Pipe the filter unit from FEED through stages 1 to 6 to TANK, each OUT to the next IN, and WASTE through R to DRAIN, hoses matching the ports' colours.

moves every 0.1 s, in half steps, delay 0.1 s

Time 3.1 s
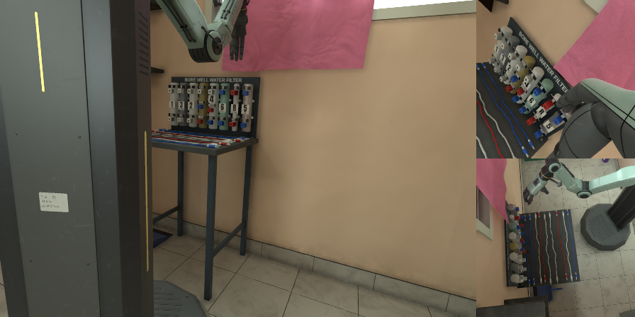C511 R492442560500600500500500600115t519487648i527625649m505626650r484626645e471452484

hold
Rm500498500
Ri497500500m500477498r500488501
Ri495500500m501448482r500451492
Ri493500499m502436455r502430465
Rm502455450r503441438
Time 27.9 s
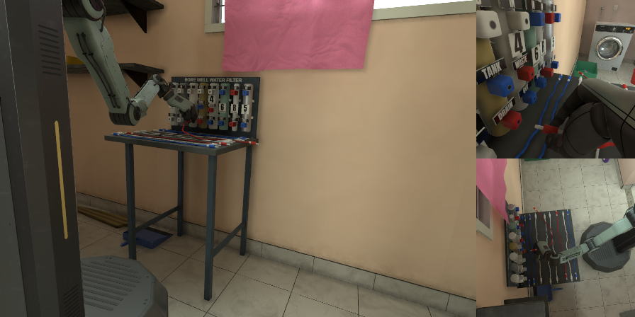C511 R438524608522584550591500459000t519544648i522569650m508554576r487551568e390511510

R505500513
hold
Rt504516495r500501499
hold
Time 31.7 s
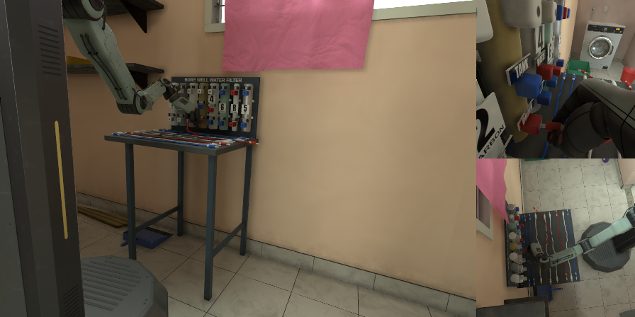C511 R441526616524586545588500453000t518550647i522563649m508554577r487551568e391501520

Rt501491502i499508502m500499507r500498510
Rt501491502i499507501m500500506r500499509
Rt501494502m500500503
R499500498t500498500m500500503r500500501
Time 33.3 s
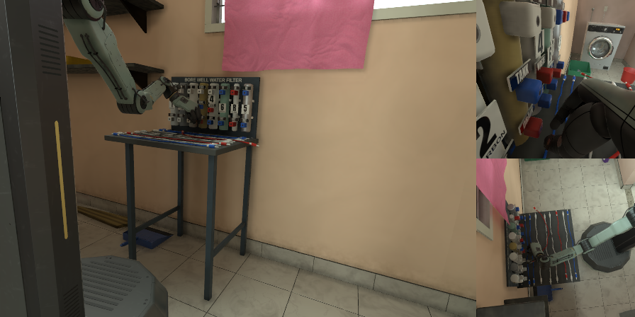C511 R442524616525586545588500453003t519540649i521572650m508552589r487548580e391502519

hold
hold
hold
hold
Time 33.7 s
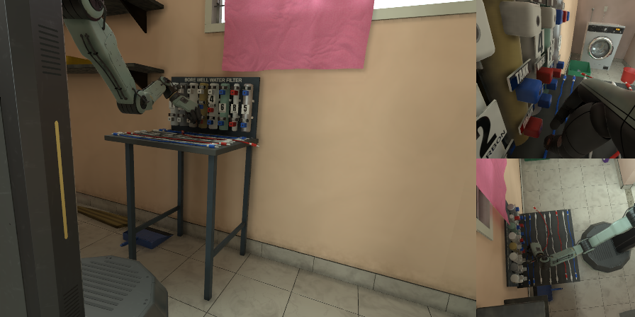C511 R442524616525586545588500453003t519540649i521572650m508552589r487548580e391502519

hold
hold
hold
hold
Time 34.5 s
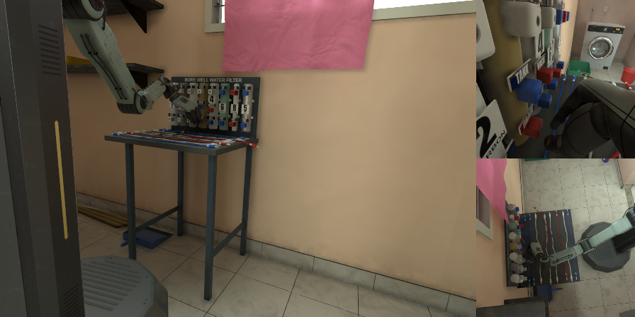C511 R442524616525586545588500453003t519540649i521572650m508552589r487548580e391502519

R469504470501468495500
R463508464501458495500t500498500
R463510475499452494500
R464516486500450493500
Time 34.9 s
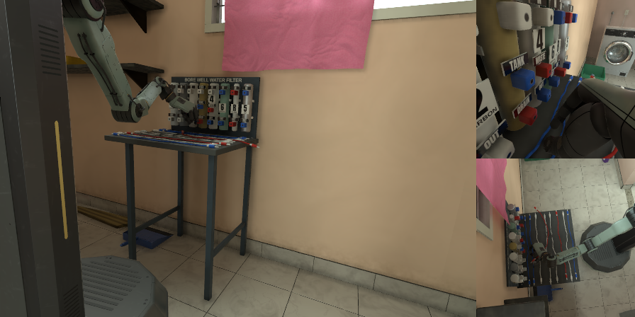C511 R435525611516585551597497476006t519538649i521574650m508552589r487548580e389515505

R466518497500450493500
R467518498501450490500
R465518499505452488500
R472516500506462490500
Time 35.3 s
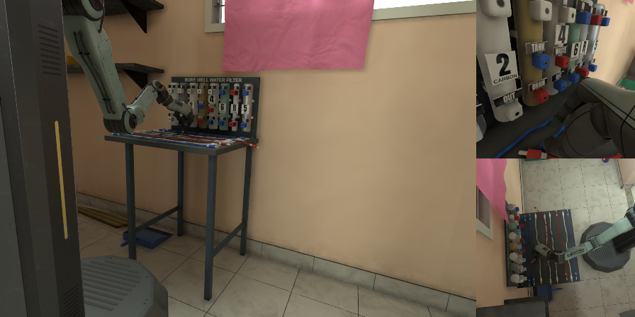C511 R426529610502584554598489514006t519538649i521574650m508552589r487548580e389523492

R487508501
hold
R500500500501500502500
hold
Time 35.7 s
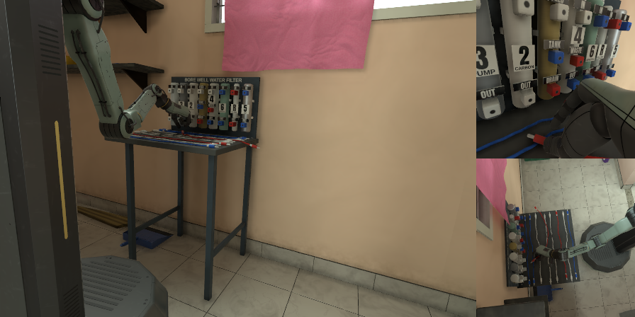C511 R423530610498583555596486525006t519538649i521574650m508552589r487548580e389524489

hold
hold
hold
hold
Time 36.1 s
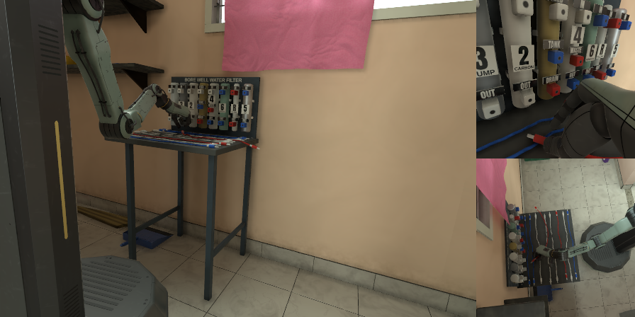C511 R423530610497583556596486525006t519538649i521574650m508552589r487548580e389524489

hold
hold
hold
hold
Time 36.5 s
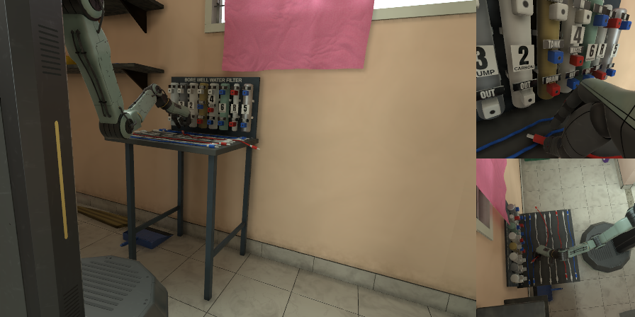C511 R423530610497583556596486525006t519538649i521574650m508552589r487548580e389524489

hold
hold
hold
R501502502
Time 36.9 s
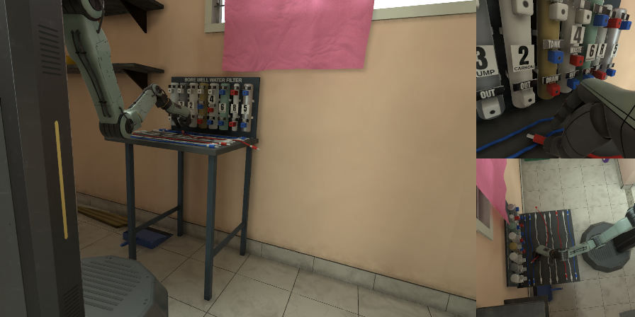C511 R423530610497583556596486525006t519538649i521574650m508552589r487548580e389524489

R500516512500498500500
R499530519500496500500
R500532521
R499528519
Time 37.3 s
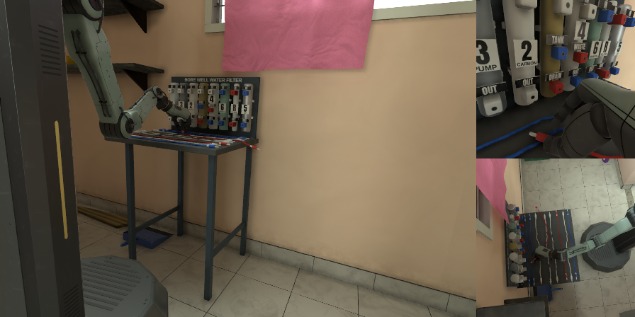C511 R423535613496583555595486527006t519538649i521574650m508552589r487548580e389524490

R498522513
R499516505
hold
hold
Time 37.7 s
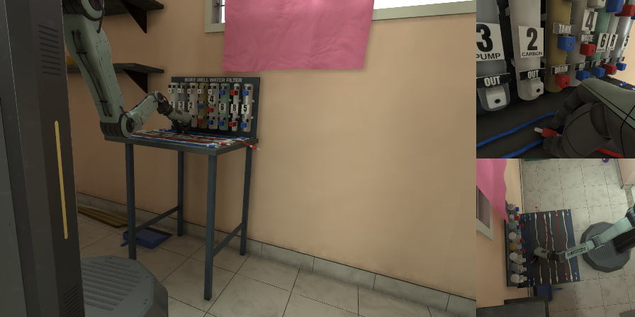C511 R423538615496583556595486527005t520539649i521574650m508552589r487548580e389524490

Rt499504500i500497500
Rt499505500i500496500
Rt499505500i500495500
Rt499503500i500495500
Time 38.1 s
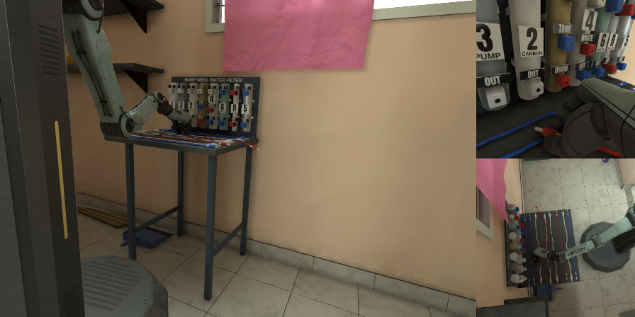C511 R423538615496583556595486527002t520541649i521572650m508552589r487548580e389524490

Rt500507498i501494498m500500499r500500499
Rt500514495i502488495m500500496r500500496
Rt501520493i503483493
Rm500500496r500500496
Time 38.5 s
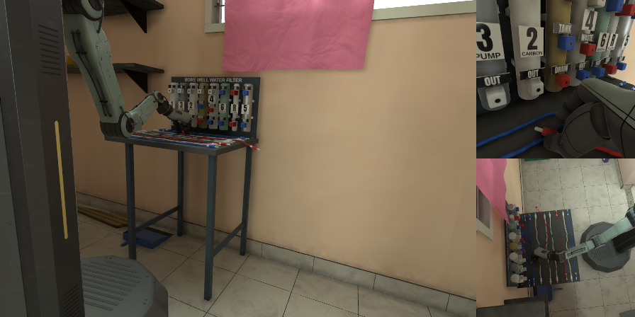C511 R423538615496583556595486527000t521543649i521570650m508552587r487548578e389524490

Ri503482493m500500496r500500497
Rm500500496r500500497
Rm500500496r500500497
Rm500500496r500501497
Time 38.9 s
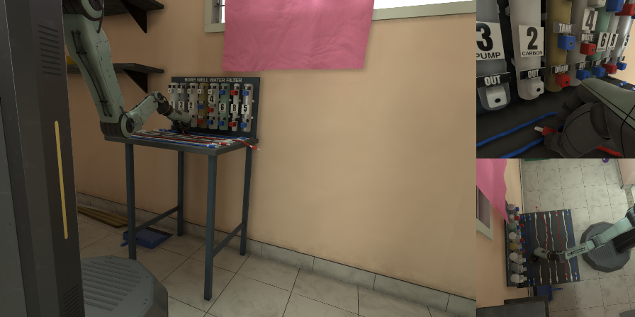C511 R423538616496583556595486527000t521543649i522569650m508553582r487548574e389524490

hold
R502502499m500500497r500501497
R502496499
R500488500m500501497r500501497
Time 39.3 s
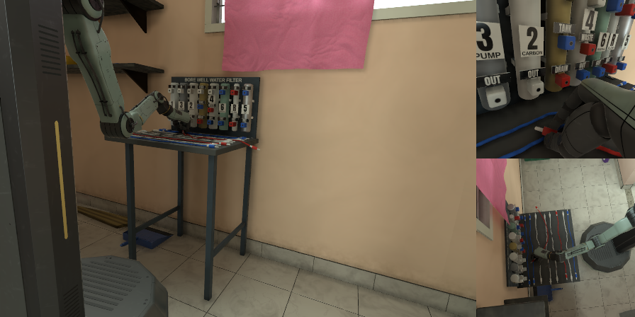C511 R423538615496583556595486527000t520543649i522569650m508553578r487550570e389524490

R500482500t501513496i502488496
R500484500t501508498i501493498r500501498
Rr500502499
hold
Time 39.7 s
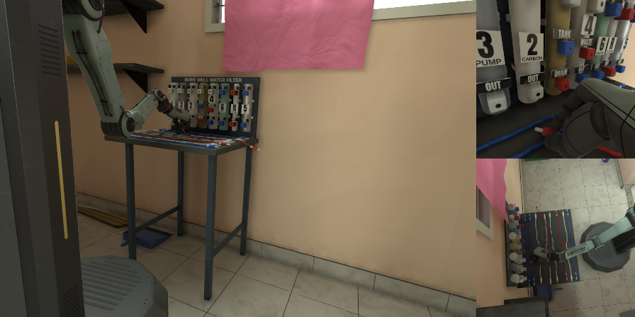C511 R423535615496583556595486527000t520543649i521570650m508554576r487551567e389523491

hold
R486494496498492501500
R472486491495482503500
R458480487494474501500
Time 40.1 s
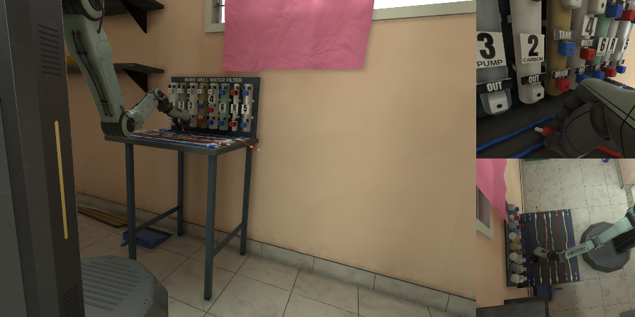C511 R421535615493584554594487531000t520543649i521570650m508554576r487552567e389524491

R448480486494468501500t501509497i501491497
R439482491493464504500t501508497i501492497
R436486497493464504500t502510497i502490497
R433492504494466501500t502512496i502488496
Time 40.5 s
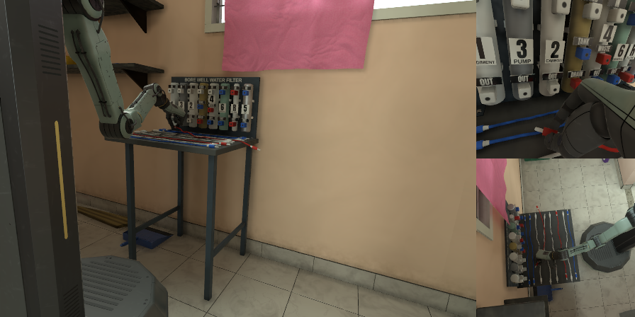C511 R409531612480586547584491553000t520543648i521570650m508554576r487552567e389524489

R429498509494468501500t502510497i502490497
R426500512493468504500t502508498i501492498
R426502515493468504500t502509497
R427504517495470503500t501507498
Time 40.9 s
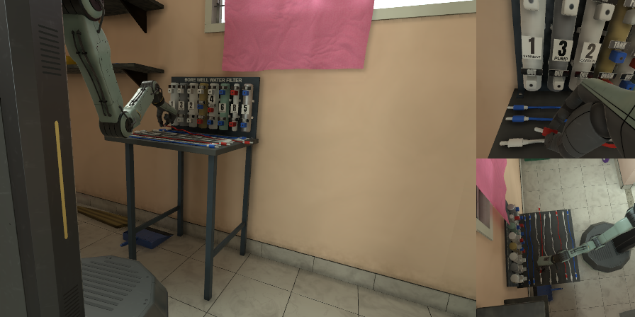C511 R392530614468588536568495573000t521547647i522565649m508554576r487552567e387522493

R428504516495472503500t500505498i501495498
R430504515495472503500t498495502i499504502m499499514r500496513
R458502511499482503500t499498502i500501502
R486500504501494502500t499500501i500500501
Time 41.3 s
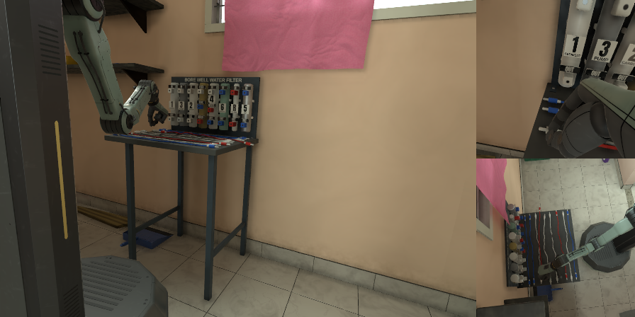C511 R377531617461588525552499585000t520547648i522566650m508552583r487549574e385520497

Rt500504500i501495500
R500500500500500500500t500501500i500497500
Rt501508498i501490497m501500498r500500498
R500500500t502516494i503483493m501500496r500500496
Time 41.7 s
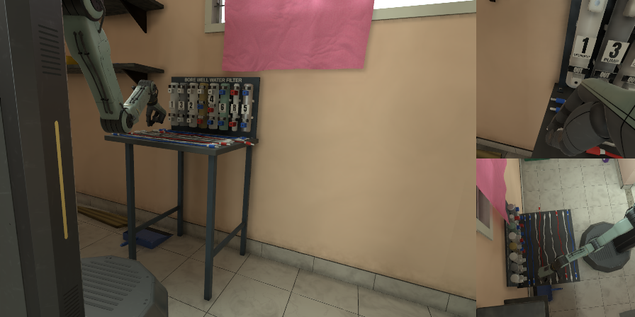C511 R376531617460588525551498586000t520547649i522564651m507553589r487548580e385520497

R508484498t501514495i502487494r500500497
R523458491498496501500t500505498i500496498m500499500r500499500
R548458484499492503500t500494500i499507500m500500503r500500503
R580486475499488505500t500490501i499510501m500500504
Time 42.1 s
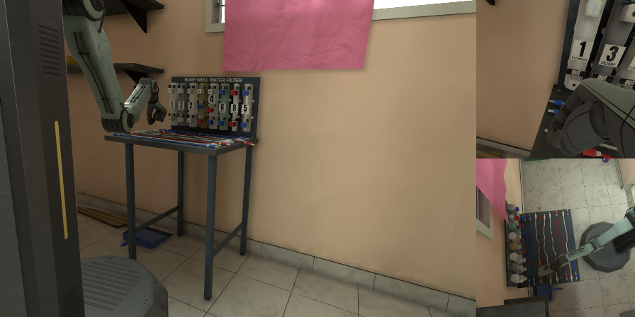C511 R379526616459588524549499587000t519549648i522563650m508552587r487548577e388519498

R601514467500484507500
R607524466501484506500t500495500
R584520473503488505500t500499500i500501500
R539510487
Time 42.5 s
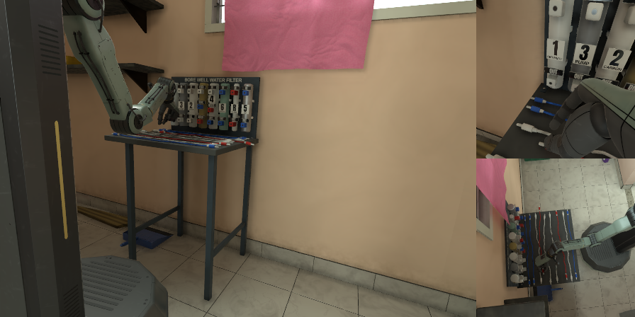C511 R400528609453586520540500592004t519540649i521573651m508552590r487548579e399521494

hold
Rt500501500
hold
R497512499t500503500i500497500
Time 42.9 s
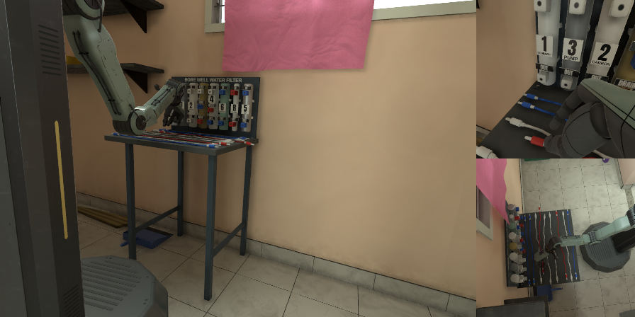C511 R403529608452586520538500592003t519540649i522572651m508552590r487548579e399521494

R491532501500498500500t501505499i501494498m500500499
R489546502500496500500t500501500i500498500
R494542501t500502499i500497499
R494530501t501508497i501491497m500500497r500500498
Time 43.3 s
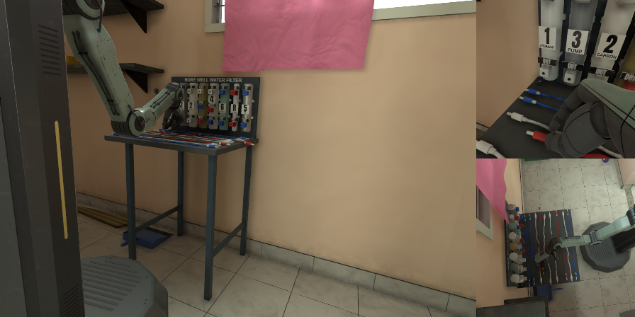C511 R401536608452586519537500593000t520543648i522569650m508553589r487548579e398522491

R489514504t500501500i500499500m499500500r500500501
R477504509500498500500t500503499i500497499m500500499r500500499
R462502510500496500500t500502500m500500498r500501498
R450502513500494500500m500500497r500500497
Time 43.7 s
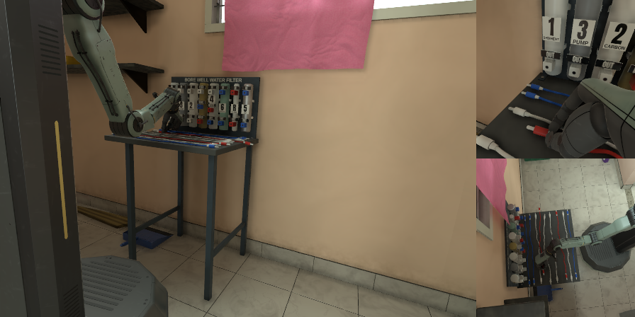C511 R398539609452586518536500593000t519546647i522565649m508553588r487548579e397522492

R445502513500492500500m500500497r500500497
R442502512500492500500t501503499r500500498
R441508513500492500500
R441510513500492500500m500500499r500501499
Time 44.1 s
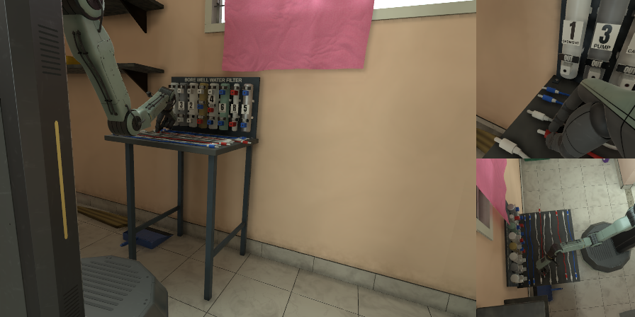C511 R386538612451586516531500595000t519545648i522564649m508553584r487549575e393521494

R445504513500492500500i500499500
R447502512500490500500i500498500m500500498r500500498
R445502513500490500500t500502499r500500498
R458502511t499495502i499505501m500501504r500499506
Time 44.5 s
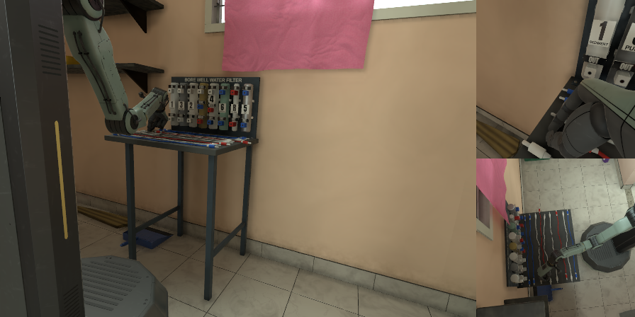C511 R374539615450586512524500597000t520548647i522564649m508553583r487549574e390520497

Rt499494502r500499506
Rt499494503
R500500500t500494502m500500502
Rt499494502r500500501
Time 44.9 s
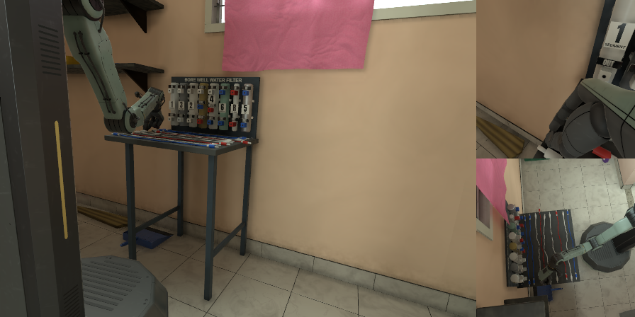C511 R370539616450586512523500597000t520546648i522569650m508554587r487548579e389520498

Rm500499502
Rt499495501
hold
Ri500501500
Rt499492500i500504500
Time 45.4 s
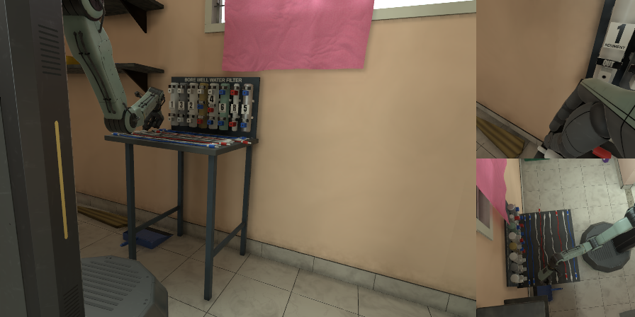C511 R370539616450586512523500597000t520542649i522569650m508553589r487548580e389520498

R502500499t498488500i499507500
R502490499t498488500i499507500
R501474502t498491500
R507462508t500500499
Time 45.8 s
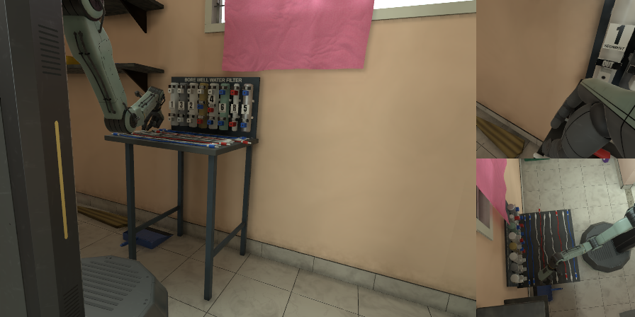C511 R370536616450586512523500597015t518530649i521576650m508553589r487548580e389519498

R515458514t501505499
R521458520t501506500
R524460525
R520474519
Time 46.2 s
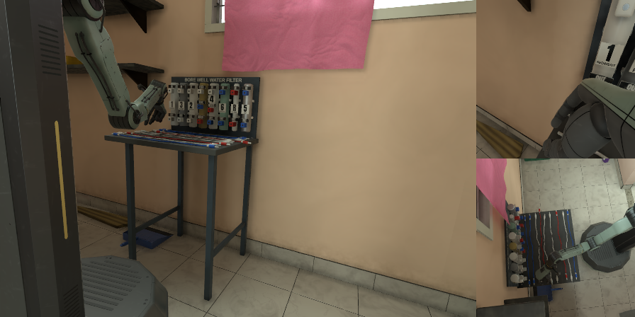C511 R374527620450586512523500597011t519535649i521577650m508553589r487548580e391515505

R508488507
hold
hold
R542508473500510500500t500501500
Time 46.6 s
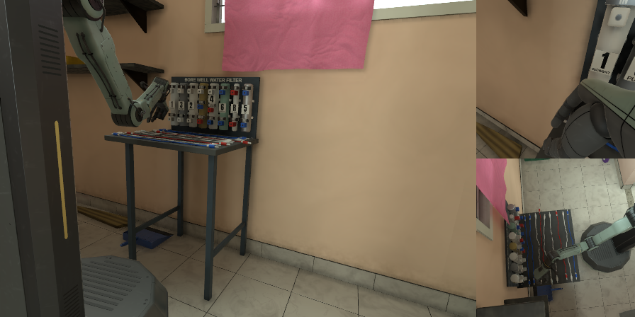C511 R375526621450586512523500597010t519536649i521577650m508553589r487548580e392514506

R585514447500520500500t500504500i500497501
R603516434500524500500t500505500
R595514441500522500500i500495500
R558512464t500506498i501494498m500500499r500500499
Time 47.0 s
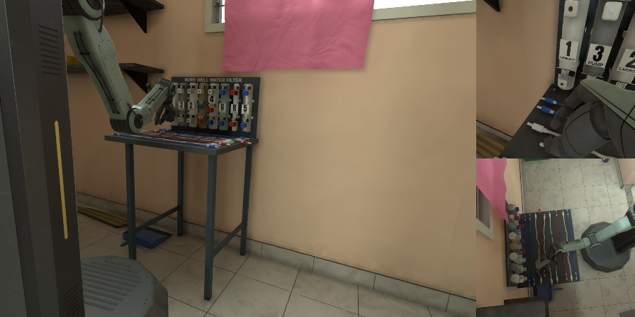C511 R395529609453586520538499593004t519540649i521574651m508553589r487548580e396521494

R521506488498504501500t500501500i500498500m499500500r500500499
Rt500499500r500500499
Rm500500501r500500501
R499504498501500497500t500501500i500498500r500500501
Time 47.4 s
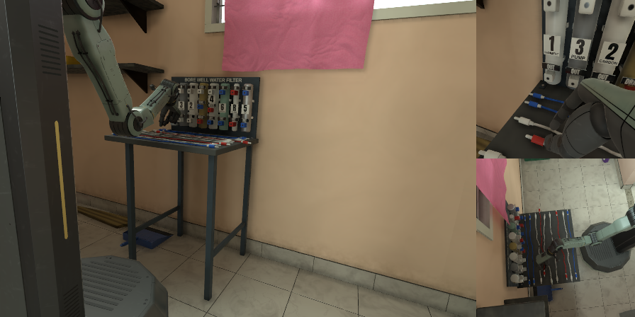C511 R398529608452586520540500592002t519541649i521572651m507553589r487548579e397522492

R494520497512502493500i500496499
R491538496522504490500t501508498i502490497m500500498r500500498
R492542498517504493500t501500500i500499500m500500499r500500499
R495534499t501505498i501495498m500500499r500500499
